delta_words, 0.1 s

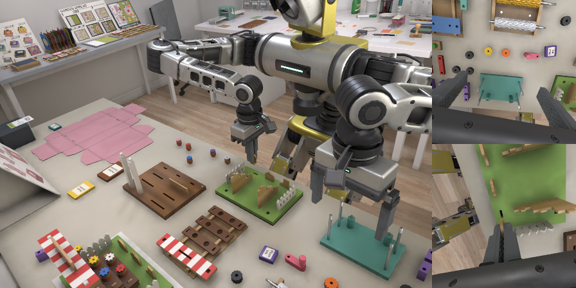R 42 540 761, 0 100 0, -69 0 -72, 3. L 177 420 401, 0 100 0, -63 0 78, 110. Base. Camera 617, -6 54 84, 99 12 0

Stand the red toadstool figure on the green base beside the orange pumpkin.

R right 7 down 24 near 1 tipaway 0 close 3 L right 0 B500500500
